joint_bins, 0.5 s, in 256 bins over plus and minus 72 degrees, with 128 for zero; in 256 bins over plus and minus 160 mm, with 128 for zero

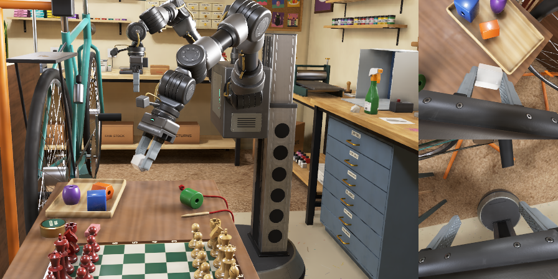R joints 144 -8 -116 86 -58 55 -172, 455 40 177, 0 0 -100, 0 -100 0, 110. L joints -9 135 -38 95 -14 19 -38, 431 739 74, 43 24 -87, 47 -88 -1, 40. Torso joints 479. Camera 422 1855 393, -14 -96 -23, -99 13 3

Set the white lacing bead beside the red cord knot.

128 128 128 128 128 128 128 255 132 122 122 139 128 111 129 69 128
